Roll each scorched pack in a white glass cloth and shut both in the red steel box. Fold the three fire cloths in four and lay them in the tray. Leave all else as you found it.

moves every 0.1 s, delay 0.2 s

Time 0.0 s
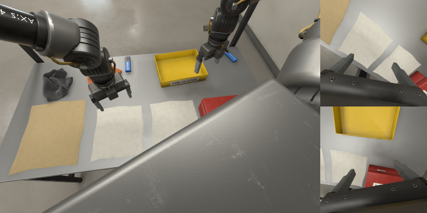C561 R554627371500600500586500551110e595517348 L455627323500600500586500551110e424513289 E469561

hold
B500500495
B500500483
B500500466
R503500499 B500500451
L504499500 B500500440
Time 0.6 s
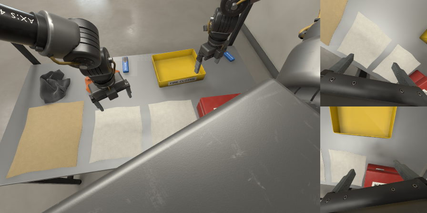C561 R555627371500600500586500551110e596517348 L455627323500600500586500551110e425513289 E469561

B500500434
B500500431
R500499499 L499500500 B500500434
B500500440
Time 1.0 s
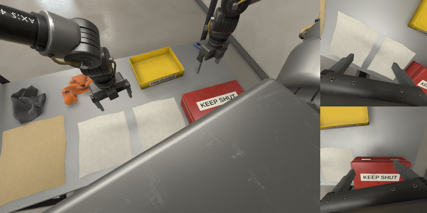C561 R554627370500600500586500551110e595517347 L455627323500600500586500551110e424513288 E469561

B500500451
R499500500 L499500499 B500500465
R498500500 B500500481
R497500500 B504500494
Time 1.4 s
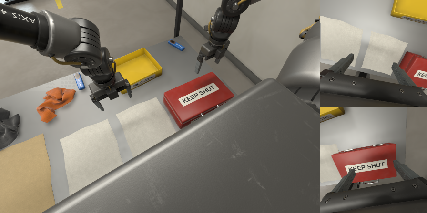C561 R554627370500600500586500551110e595517347 L455627323500600500586500551110e424514289 E469561

R496499500 L497500499 B515500500
B530500501
B543500500
B552500500
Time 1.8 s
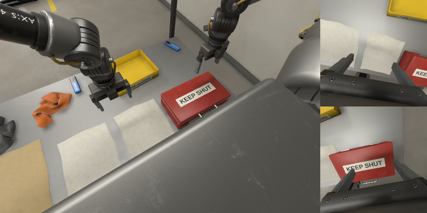C561 R554627371500600500586500551110e595518348 L455627323500600501586500551110e424514289 E469561

B557500499
B555500499
B548500499
B537500500
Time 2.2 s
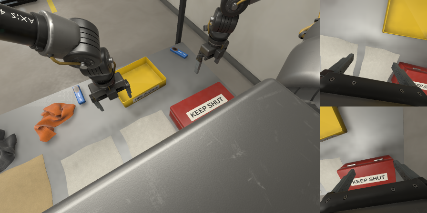C561 R554628370500600499586500551110e597517344 L455628322500600500586500551110e426513285 E469561

B522500500
hold
hold
hold
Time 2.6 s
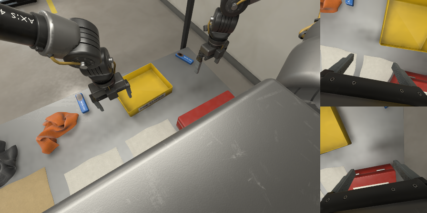C561 R555628370500600499586500551110e596517346 L455628322500600499586500551110e425513287 E469561

hold
hold
hold
hold
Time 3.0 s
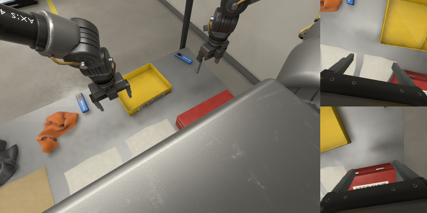C561 R554627371500600500586500551110e595517348 L455627323500600500586500551110e424513290 E469561

hold
hold
hold
hold
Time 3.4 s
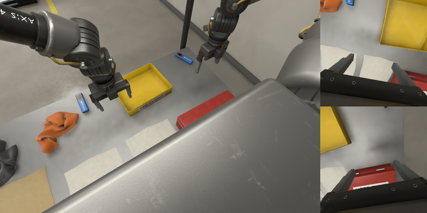C561 R554627371500600500586500551110e595517348 L455627323500600500586500551110e424513289 E469561

hold
R501499502
R504497503501501500500
R508496507502502501500
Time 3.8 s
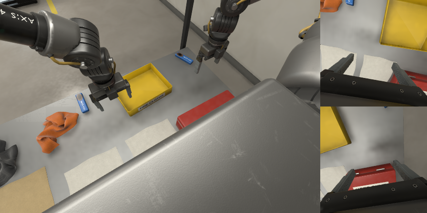C561 R554627371500600500586500551110e595517347 L455627323500600500586500551110e424513288 E469561

R511495510503503502500
R515493514503503502500e513497491
R518492517504504502500e515496489
R522490519505505502500e518498487
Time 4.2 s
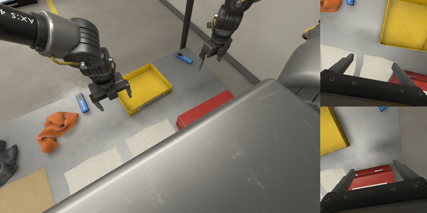C561 R558625375498600503588500548110e600517345 L455627323500600500586500551110e424513289 E469561

R525490520505506503500e522501485
R528490521506506504500e525503483
R531491521506506504500e526505482
R533493521506506505500e527509481
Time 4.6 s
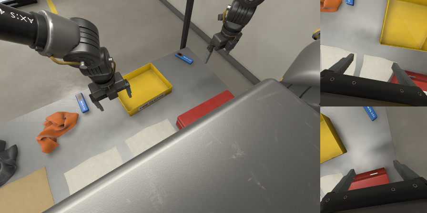C561 R568621382494599510591501542110e608517339 L455627323500600500586500551110e424513289 E469561

R534495520506507505500e528513480
R533498518506507506500e527516480
R533502517506506506500e526519480
R530506516506505507500e525525481
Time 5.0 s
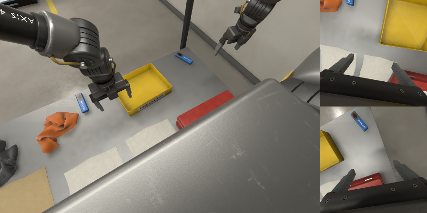C561 R581619390488598519594505534110e619522331 L455627323500600500586500551110e424513289 E469561

R527511515506505508500e523531483
R521516513505504508500e519533486
R516520513504503508500e514535490
R509523513504501508500e509539494
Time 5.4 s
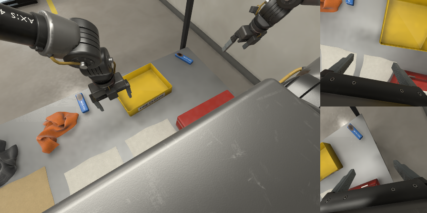C561 R592623396479594527595513528110e627533325 L455627323500600500586500551110e424513289 E469561

R501525515505500508500e506542497
R492527516505498508500
R483527518505496507500
R476527518505495506500e490539510
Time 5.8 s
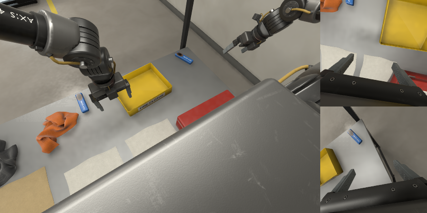C561 R593633402469589532593522530110e630549323 L455628323500600500586500551110e424514289 E469561

R468523522505494506500e484534515
R462519524506492505500e480530518
R457515525506491504500e475527523
R453510526507490503500e472523525
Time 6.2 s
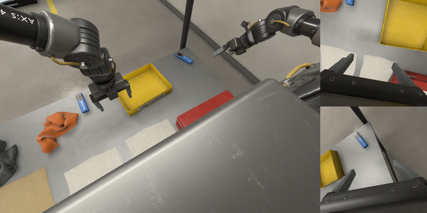C561 R582643410458584535588527539110e624563329 L455627323500600500586500551110e424513289 E469561

R451504527507490502500e470516525
R455502524506490501500e470509525
R463500520503492499500e470504525
R472498516501493496500e471499523
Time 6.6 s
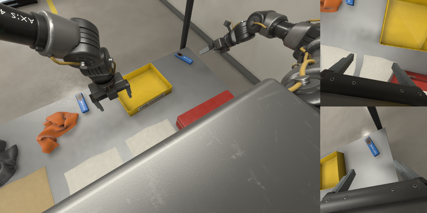C561 R564646420451580535581526553110e613570338 L455627323500600500586500551110e424513289 E469561

R477496514500493494500e471495522
R480494513501492493500e473492520
R483492513502492492500e475490518
R486490514503492491500e476488515
